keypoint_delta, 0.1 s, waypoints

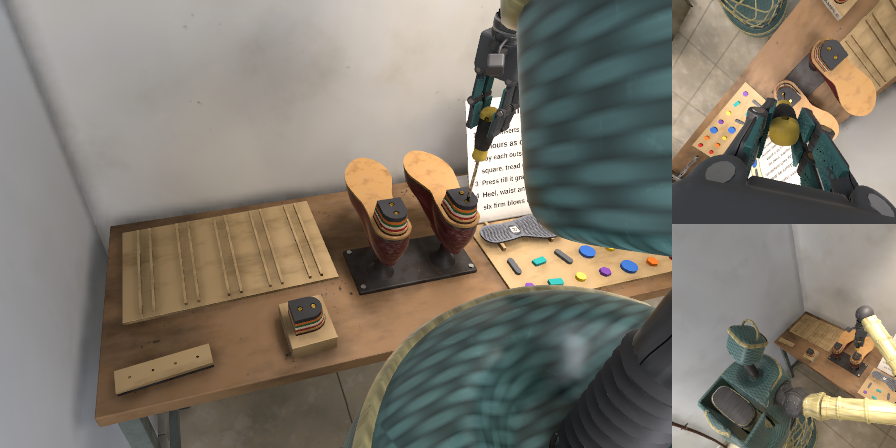R 280 428 750, 1 100 0, -69 1 72, 30. Base. Camera 822, 2 67 74, 100 -3 0

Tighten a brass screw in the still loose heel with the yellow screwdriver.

R500502500477501520523500480 B500500500
